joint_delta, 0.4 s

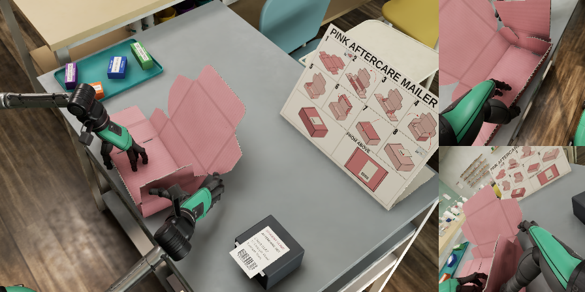R joints 38 19 -4 80 63 -59 40, 659 -159 917, 13 92 -37, 95 -22 -20, 96, tips 14 -36 106, 21 129 107, 4 130 108, -13 130 105, -30 124 85. L joints 70 21 -61 77 59 -82 18, 562 38 856, -32 9 -94, -81 49 32, 64, tips 22 -40 124, 21 -106 124, -2 -133 116, -12 -106 122, -28 -104 102. Torso joints 228. Base. Camera 324 -758 1895, 38 50 -78, 80 -60 0

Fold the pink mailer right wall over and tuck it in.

R514515503475468523508500t500500499m500501500l500501499 L506479494453512486483499t500498500i500500500m500498500r500500500 B500500500
